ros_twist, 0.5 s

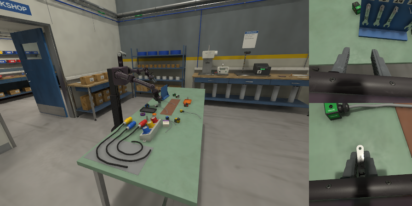R 661 -300 29, 24 47 -85, 89 -45 0, 13. L 560 173 226, 68 -26 -68, -36 -93 0, 42. Base. Camera 776 -1996 652, -10 93 -35, 99 10 -4

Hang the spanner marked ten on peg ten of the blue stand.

right_twist: {linear: {x: -0.073, y: 0.143, z: 0.081}, angular: {x: -0.02, y: -0.38, z: -0.61}}
right_gripper: {position: 0.000}
left_twist: {linear: {x: -0.001, y: 0.000, z: 0.001}, angular: {x: 0.00, y: 0.00, z: 0.00}}
left_gripper: {position: 0.042}
cmd_vel: {linear: {x: 0.000, y: 0.000}, angular: {z: 0.000}}
